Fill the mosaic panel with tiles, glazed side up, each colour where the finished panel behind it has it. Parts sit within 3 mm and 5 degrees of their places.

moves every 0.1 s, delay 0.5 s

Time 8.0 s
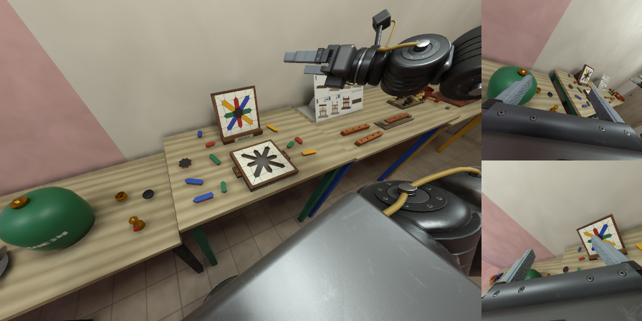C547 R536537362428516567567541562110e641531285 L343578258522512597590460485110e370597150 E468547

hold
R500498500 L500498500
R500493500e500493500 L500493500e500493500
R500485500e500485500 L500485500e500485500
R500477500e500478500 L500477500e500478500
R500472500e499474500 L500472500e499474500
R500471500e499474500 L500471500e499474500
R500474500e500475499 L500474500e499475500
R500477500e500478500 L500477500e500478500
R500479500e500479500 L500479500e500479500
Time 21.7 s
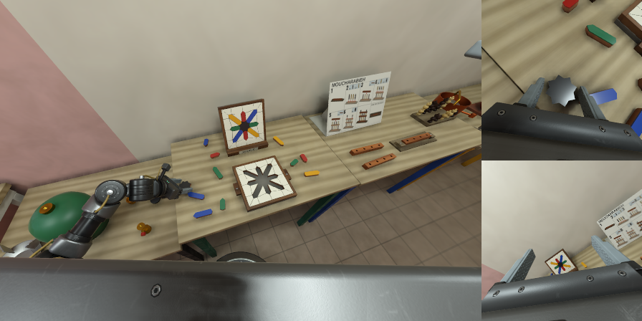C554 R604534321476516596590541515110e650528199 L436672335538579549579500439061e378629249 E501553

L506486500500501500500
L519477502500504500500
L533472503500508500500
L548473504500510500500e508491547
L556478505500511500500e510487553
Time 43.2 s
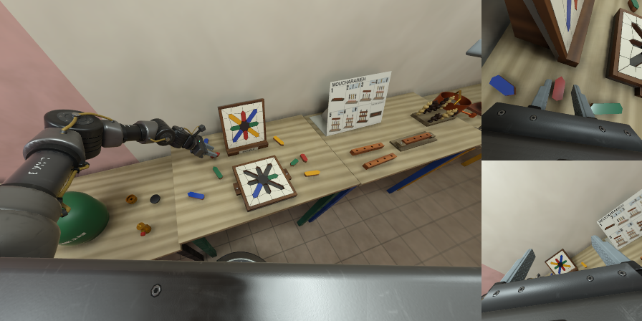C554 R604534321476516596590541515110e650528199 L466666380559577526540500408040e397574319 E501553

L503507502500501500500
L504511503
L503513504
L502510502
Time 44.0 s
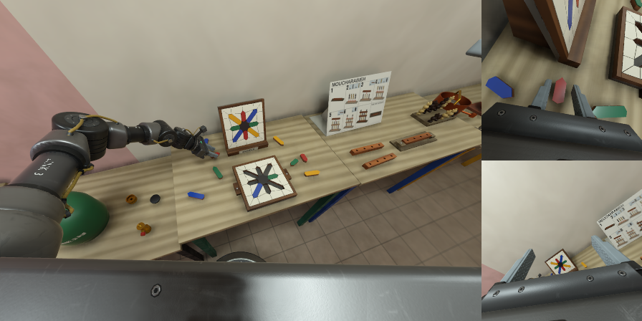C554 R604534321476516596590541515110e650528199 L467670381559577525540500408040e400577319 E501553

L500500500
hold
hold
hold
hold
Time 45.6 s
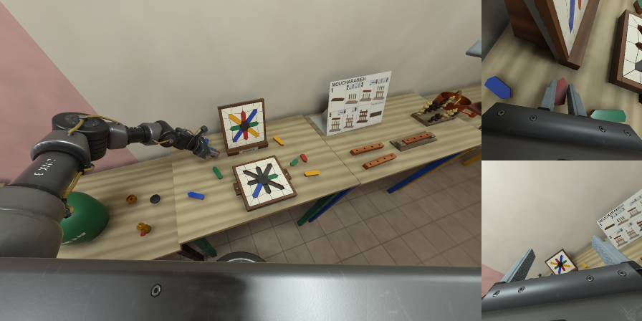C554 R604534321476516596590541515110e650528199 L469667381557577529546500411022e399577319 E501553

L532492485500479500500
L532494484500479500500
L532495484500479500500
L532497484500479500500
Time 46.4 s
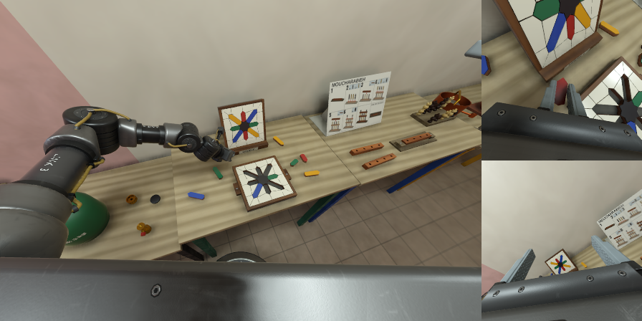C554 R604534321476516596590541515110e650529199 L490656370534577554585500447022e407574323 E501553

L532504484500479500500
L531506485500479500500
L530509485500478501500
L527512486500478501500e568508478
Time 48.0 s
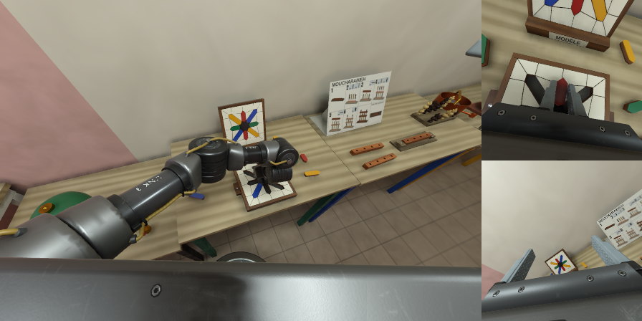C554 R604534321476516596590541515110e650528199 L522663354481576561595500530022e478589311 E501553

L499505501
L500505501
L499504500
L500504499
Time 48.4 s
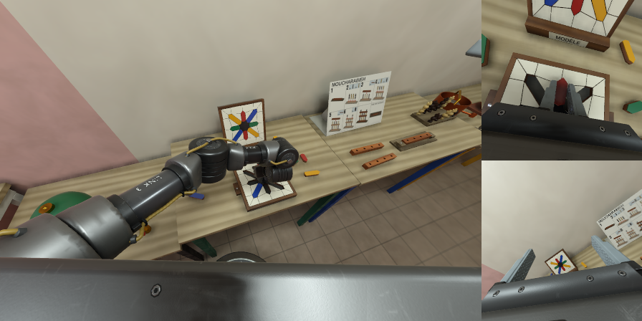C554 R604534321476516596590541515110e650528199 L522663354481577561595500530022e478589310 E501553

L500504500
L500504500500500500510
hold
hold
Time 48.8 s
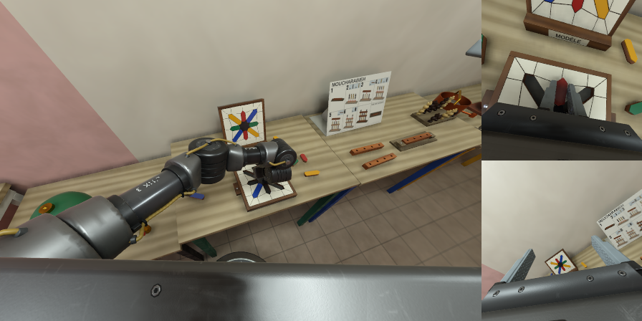C554 R604534321476516596590541515110e650528199 L522665355481577561595500530022e478590310 E501553

hold
hold
hold
R504498503500500500460 L499494500500501500500
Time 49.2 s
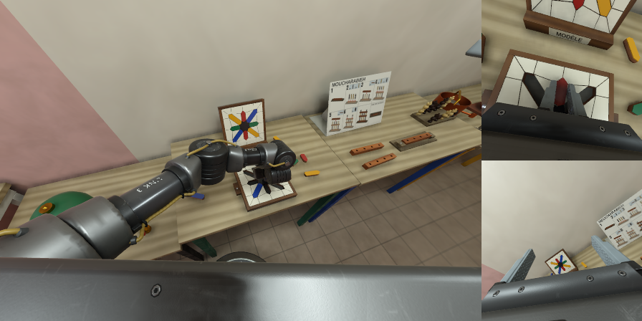C554 R604534321476516596590541515110e650528199 L522667355481577561595500530032e478591310 E501553

R509496507500500500460 L498486500500502500500e496491506
R515496513500500500460 L494478500500505500500e493470516
R518497516500500500460 L488473500500508500500e489456522
R521500519500500500460 L481470500500510500540e481451525
R521511524500500500474 L474464499500512500540e470450526
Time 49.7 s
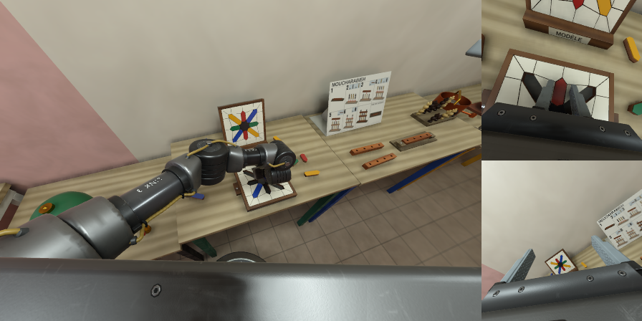C554 R604533321476516596590541515109e650528199 L522666355481577561595500530032e478590310 E501553

R519525528 L467457499500514501540e463440526
R513538528499502499500 L462453498499516501537e458429524
R506545524498505498500 L460453498499516501500e455423515
R499548518495510497500 L458455497499516501500e451428509
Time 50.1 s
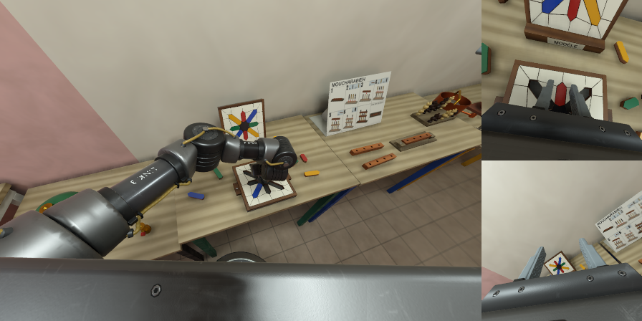C554 R610533326476516596590541516058e651530201 L519658355486576563597499522032e475582315 E501553

R495550514492515496500 L457455497499516501500e440441505
R492550512490517495500 L457456497499517500500e429453501
R491550511490518495500 L458458498499516500500e420466497
R491547509490517496500 L461462499500515500500e422471491
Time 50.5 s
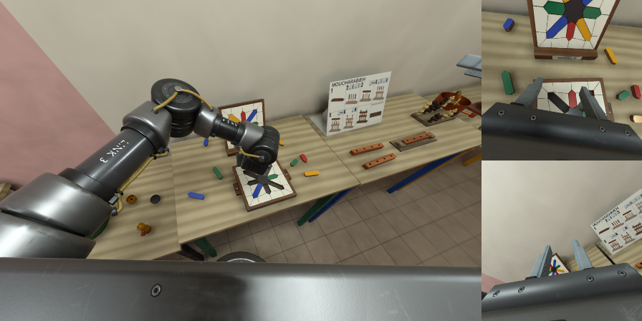C554 R617543336477517596590541514040e655535209 L507642354498576565600499503079e463560324 E501553

R492544507491516497500e494551586 L464464499500514500500
R494534506493513497500e487532581 L470470499500512500500
R495523505495509498500e486505559 L478477499500509500500
R497514503496506498500e490486537 L486486499500506500500
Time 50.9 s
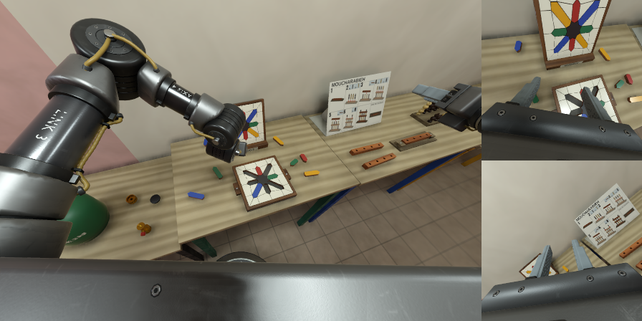C554 R615564342499529596593535490040e659546229 L490623353513577563598500480080e434534327 E501553

R498512502497505499500e492475526 L490490499500504500500
R499512501497504500500e493468522 L492491499500504500500
R498512502497504500500e490463522 L491491499500504500500
R498512501497504500500e488461522 L490491500500503500500
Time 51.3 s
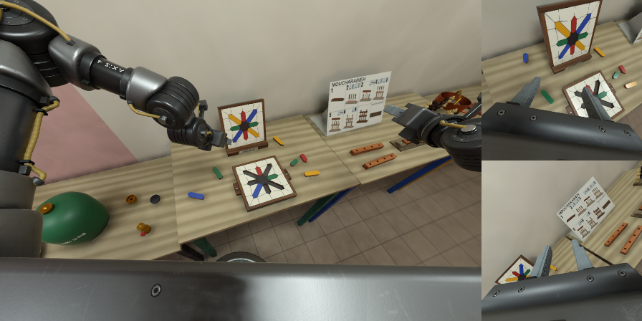C554 R611578344515538591591531472040e656559256 L478612352523577560593500464080e409527321 E501553

R497511501497504499500e485459524 L489489500500503500500
R498513501496504500500e481460525 L489492499500504500500
R498515501496505500500e472454533 L488489499500505500500
R496521502495507500500e452443550 L484484499500507500500
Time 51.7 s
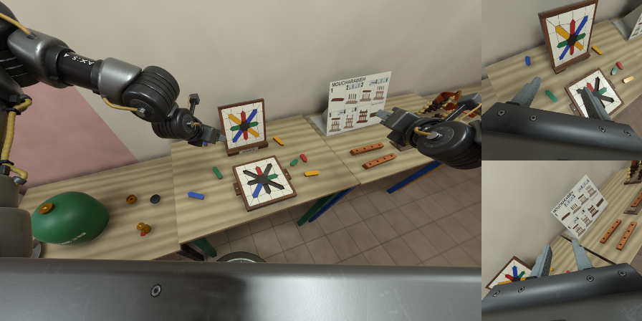C554 R610581345520540589590529467040e654551263 L474608352526576559591500459080e403525319 E501553

R495526502494509499500e431442564 L478479499500508500500
R494528503493511499500e420453567 L473477499500509499500
R491535504491513499500e421477564 L469475499500511499500
R489543505489515501500e428501556 L469473498500514500500
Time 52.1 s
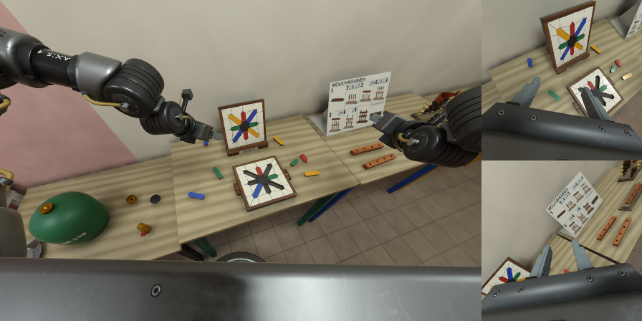C554 R609587346525544586587528460040e646533275 L470604352529577557589500454080e393525315 E501553

R487551504488516501500e436518549 L475476498500514500500
R487553503489517502500e446525540 L483483499500513500500
R485553503489517503500e458529531 L492492500499508500500
R485552503489517504500e470531523 L497496501
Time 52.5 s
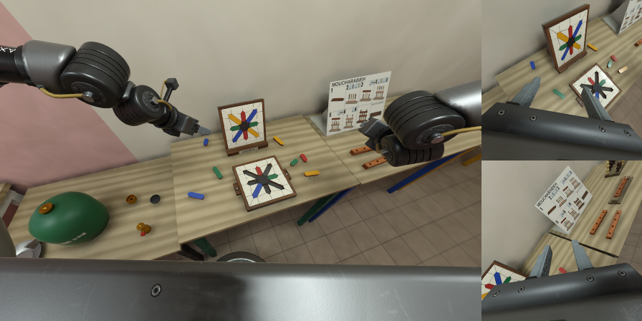C554 R607596347534549580583524450040e627517292 L462597352535576554584500446080e382524307 E501553

R485551503489516505500e480533517
R486552502490515506500e483536514
R485551502491515506500
R485550502491515506500 L500500499
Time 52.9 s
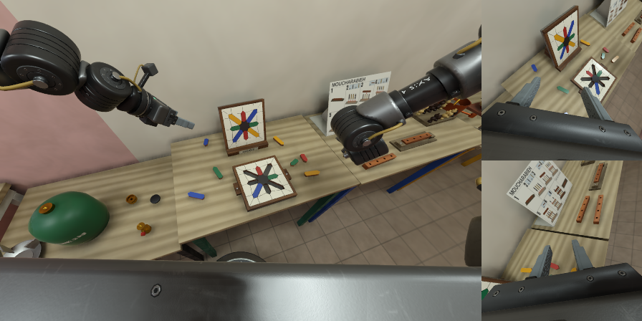C554 R602617349550561561568516428040e598524315 L453589351545576547573500431080e366526294 E501553

R484550503491515507500
R486550503492515508500
R488547502493515509500
R491542501494515509500
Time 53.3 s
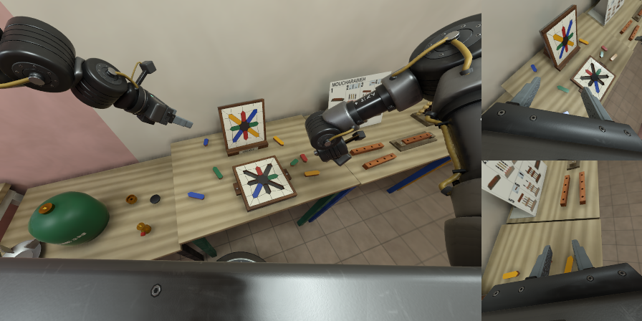C554 R597634350556571543552510415040e592534320 L453588351545577546572500431080e366526294 E501553

R494532501495513508500
R497521501496510507500
R499510500498506505500
hold
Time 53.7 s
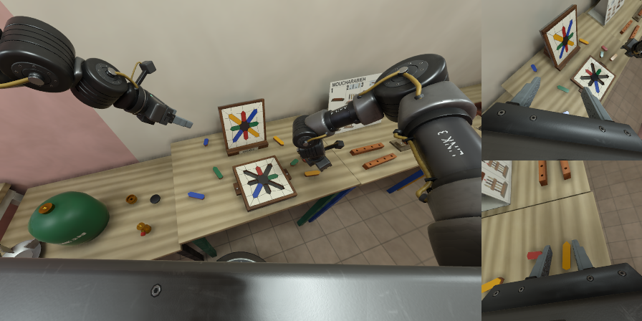C554 R591656351555581521531503405040e586552323 L453588351545577546572500431080e367526294 E501553

hold
R500500500500500500500
hold
hold
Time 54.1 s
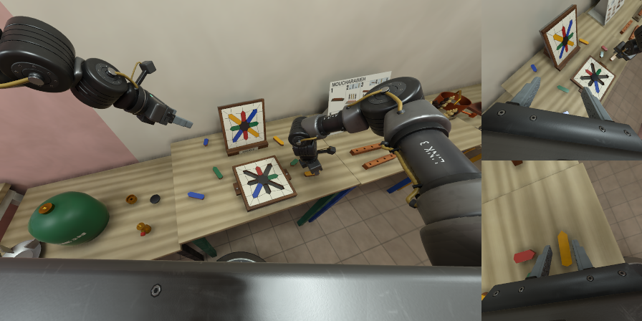C554 R589665352550586508516500401040e587560323 L453588351545577546572500431080e366526294 E501553

R503506500
R505512501500501500500e503513498
R506515500e505518497
R504514500e504517497
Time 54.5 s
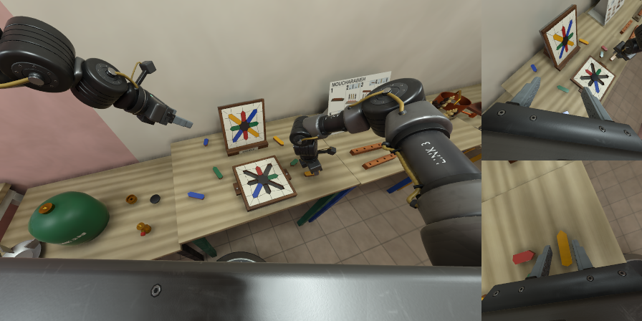C554 R589665352549587508516500401040e587560323 L453588351545577546572500431080e366526294 E501553

R502509500e503512498
R501504500
hold
R500500499500500500473
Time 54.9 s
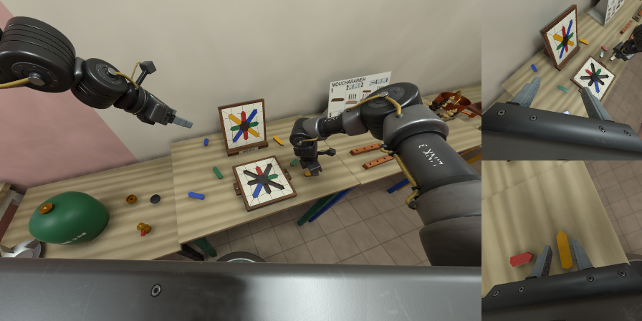C554 R590669352549587507515500401040e588564323 L453589351545577546572500431080e366526294 E501553

R500500500
hold
hold
hold
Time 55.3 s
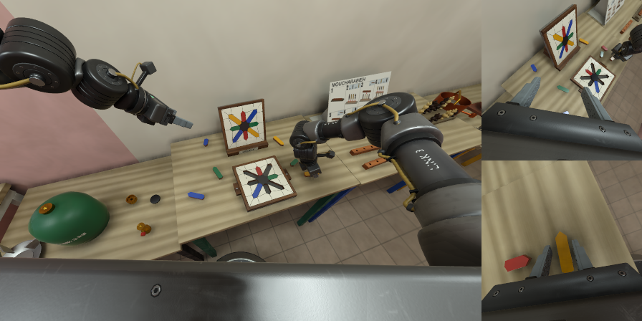C554 R591672352549587507515500401040e589567322 L453589351545577546572500431080e366526294 E501553

hold
hold
hold
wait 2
R500497500
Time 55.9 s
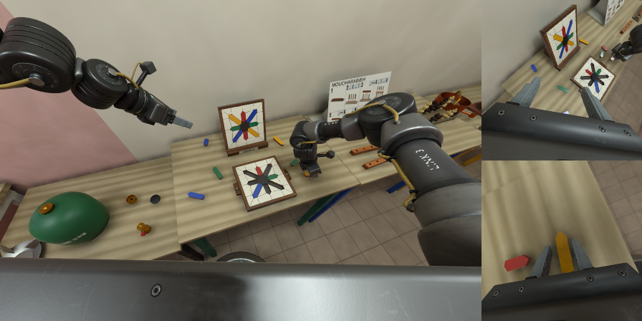C554 R591672352549587507515500401032e589567322 L453589351545577546572500431080e366526294 E501553

R499493500500498500500
R496487500500492500500
R492483499500485500500
R486481499500481500500
R482482499500479500500
R478485499500478500500
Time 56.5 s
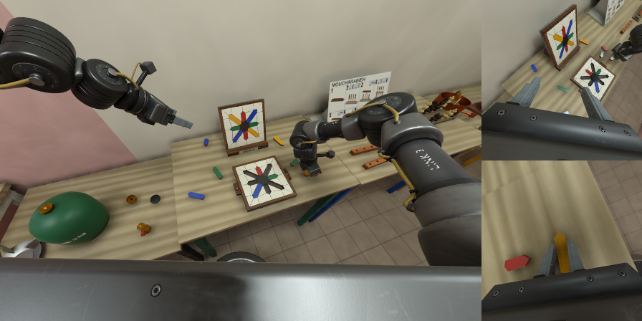C554 R591671352549587508515500401022e589566322 L453589351545577546572500431080e366526294 E501553

R476487499500478500500
R475490499500479500500e493486503
R474491499500479500500e497492502
R475492498500479500500e503498500
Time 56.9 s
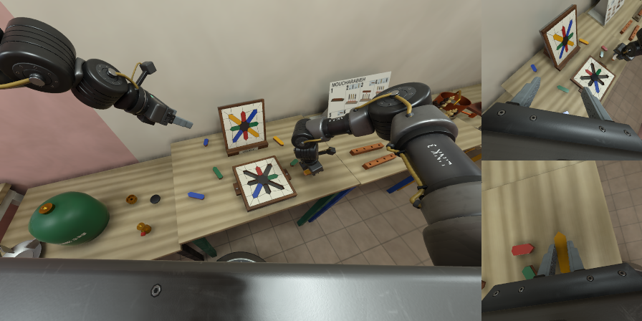C554 R586664352546587518537500407022e591559322 L453589351545577546572500431080e366526294 E501553

R474493499500479500500e504501500
R475494499500479500500
R473496499500478500500e502501501
R473495499500478500500e507505498
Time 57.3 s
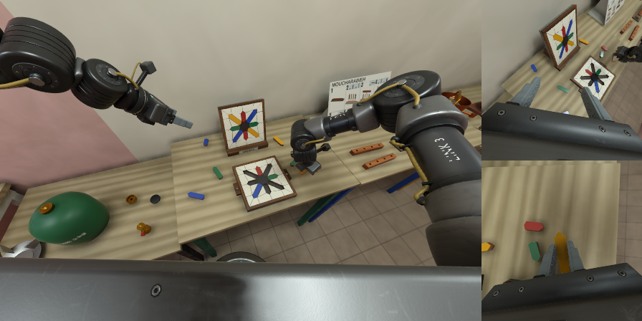C554 R577660351539587531562500421022e589554323 L453588351545577546572500431080e366526294 E501553

R474496499500479500500
R474496499500479500500
R474498498500479501500e507503498
R473497499500478501500e510509497
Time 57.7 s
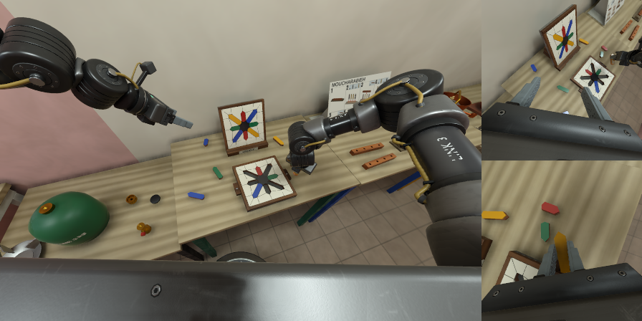C554 R568658351531587539579500439022e590555323 L453589351545577546572500431080e366526294 E501553

R474498499500479500500e510510496
R473498499500479500500e508505499
R473497499500479500500e504499499
R474501498500479501500e505500498
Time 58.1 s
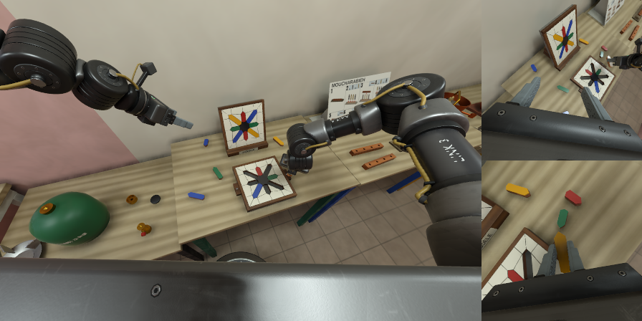C554 R558657351519587546593499464022e591556322 L453589351545577546572500431080e366526294 E501553

R473500498500478501500e506500498
R473500499500478501500
R473500499500478500500
R473501499500479500500
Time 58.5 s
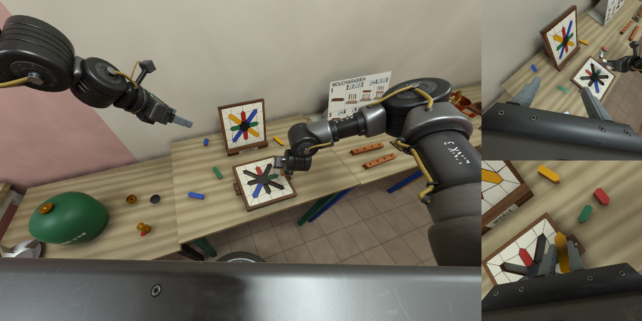C554 R546656350503587550600499495022e594558321 L453589351545577546572500431080e366526294 E501553

R474501498500479500500
R474502498500479500500
R474502499500478501500
R473503499500478501500
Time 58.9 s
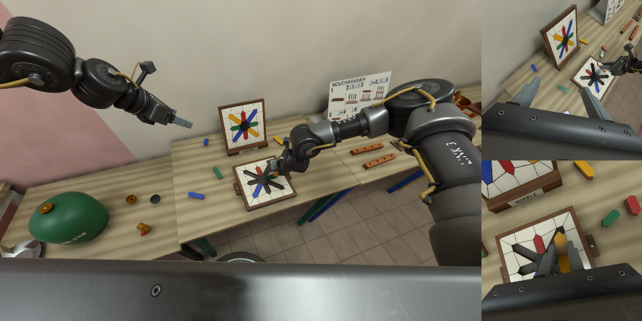C554 R537655350490587549598500520022e596558321 L453588351545577546572500431080e366526294 E501553

R474504499500478500500
R473506498500479500500e488504503
R475507498500479500500e488504503
R478509499500479500500e490503503
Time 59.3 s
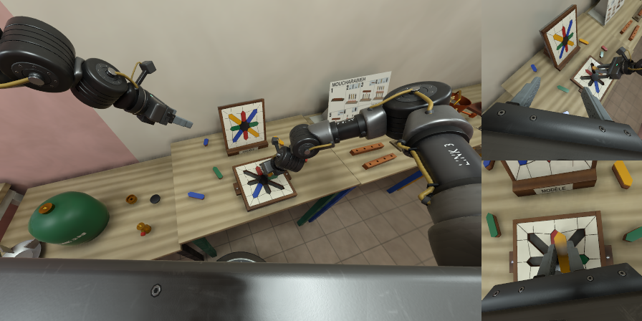C554 R526656349476587543587500549022e596560321 L453588351545577546572500431080e366526294 E501553

R482510499500479500500
R489508499500482501500
R495507499500485501500
R499504499500491500500
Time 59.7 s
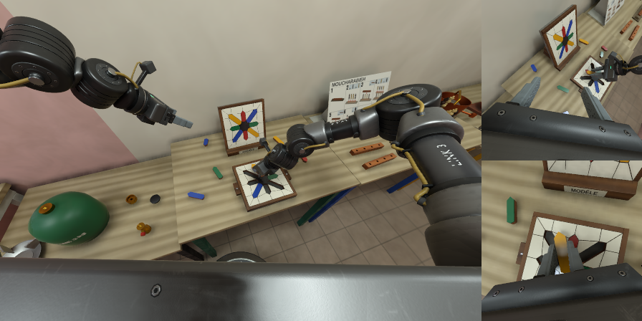C554 R517658349466587536572500569022e593561321 L453589351545577546572500431080e366526294 E501553

R500501500500496500500
hold
hold
hold
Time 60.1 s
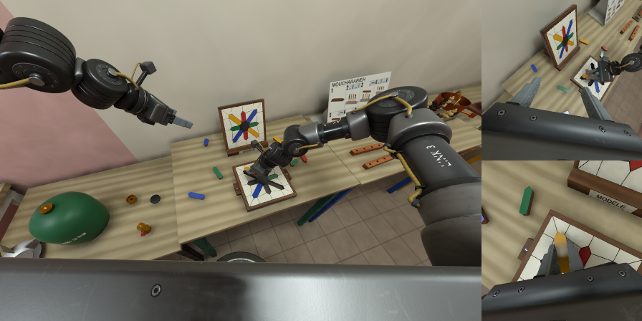C554 R511662349458587526552500585022e590563322 L453589351545577546572500431080e366526294 E501553

R500501499
R499503499500501500500
R499505498
R499506499
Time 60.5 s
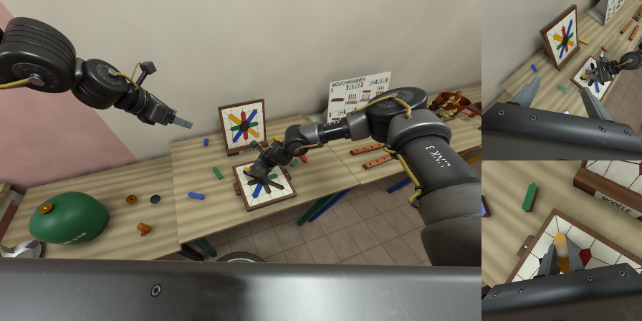C554 R511662349456587523547500588022e590563322 L453589351545577546572500431080e366526294 E501553

R500506499
R500506500
R501506500
R501506500
R501506500500500500510
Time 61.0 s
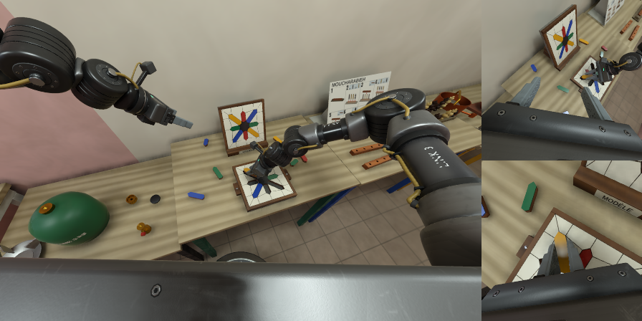C554 R510664349456587524548500588022e589565322 L453589351545577546572500431080e366526294 E501553

hold
hold
R500501500
hold
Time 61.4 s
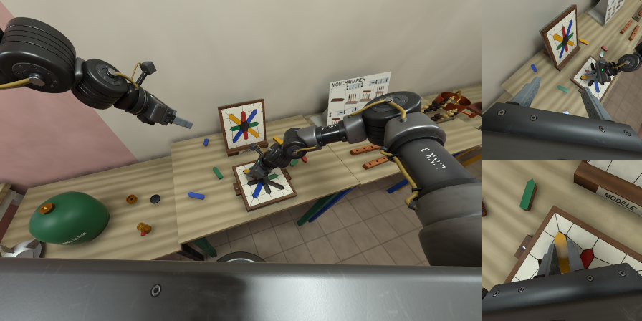C554 R510666349456587524548500588022e589567322 L453589351545577546572500431080e366526294 E501553

hold
R501494502501502500500
R505489505501504501500
R514483516501506502500
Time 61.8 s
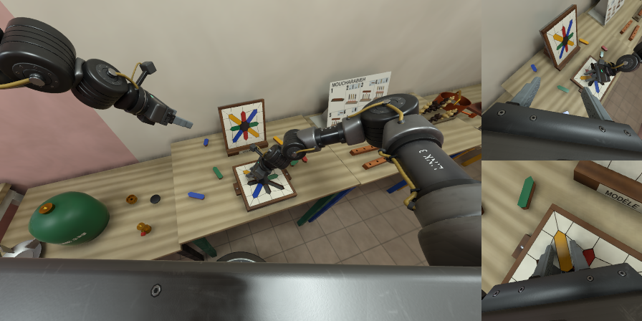C554 R510667349456587523548500588032e589567322 L453589351545577546572500431080e366526294 E501553

R523483526501507503507
R531485536502508503500
R536489541502509503500e520492494
R537494543502509502500
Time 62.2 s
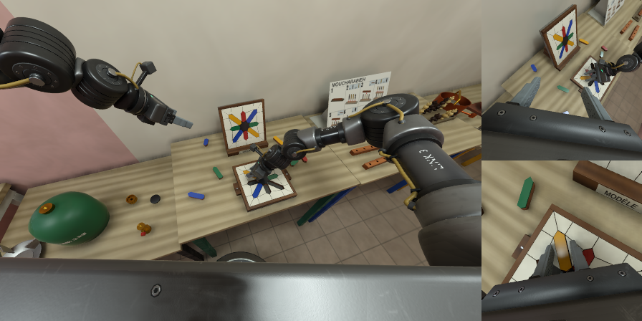C554 R511666349457587525549500587032e589567322 L453589351545577546572500431080e366526294 E501553

R537496544502509502500
R537498544502509503500
R537500544502509503500
R537503544503509502500
